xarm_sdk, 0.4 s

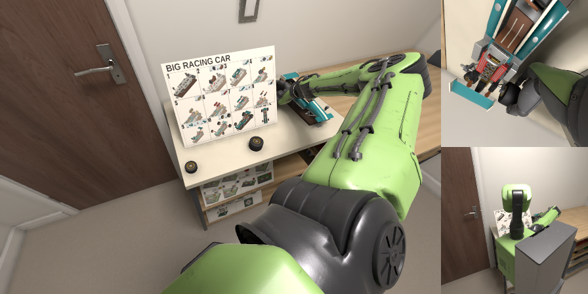R 506 -707 60, 96 -28 -7, -6 2 -100, 30, tips 12 17 124, 16 78 125, 6 45 63, -10 43 55. Base. Head -38 52. Camera 109 -46 513, 49 -38 -79, -61 -79 0
arm.set_servo_cartesian([506.0, -707.4, 59.6, -93.8, 0.2, -106.3])
arm.set_gripper_position(264)
arm.move_thumb(12.4, 16.8, 124.1)
arm.move_index(15.8, 77.9, 125.2)
arm.move_middle(6.4, 45.1, 62.9)
arm.move_ring(-10.0, 43.2, 55.3)
base.move(0.0, 0.0, 0.0)
head.move(-37.9, 52.1)

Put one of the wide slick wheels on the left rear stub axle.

arm.set_servo_cartesian([506.1, -707.6, 59.3, -93.9, 0.3, -106.3])
arm.set_gripper_position(158)
arm.move_thumb(12.4, 15.4, 124.1)
arm.move_index(15.8, 79.8, 125.2)
arm.move_middle(6.4, 45.2, 63.0)
base.move(0.1, 0.0, 0.0)
